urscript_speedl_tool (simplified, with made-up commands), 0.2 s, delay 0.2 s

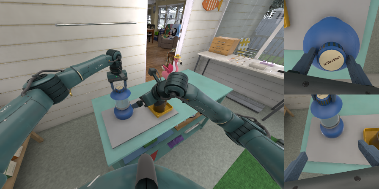R 6 312 340, -46 74 49, 72 0 69, 110. L -147 364 501, -1 100 0, -95 -1 -32, 67. Base. Camera 605, 0 63 77, 100 0 0

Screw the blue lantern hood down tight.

right: speedl(in_tool([0.000, 0.000, 0.000, 0.00, 0.00, 0.00]), a=5)
right: rq_move(0)
left: speedl(in_tool([0.002, 0.004, -0.003, 0.00, 0.01, -2.17]), a=5)
left: rq_move(101)
set_base([0.000, 0.000, 0.00])
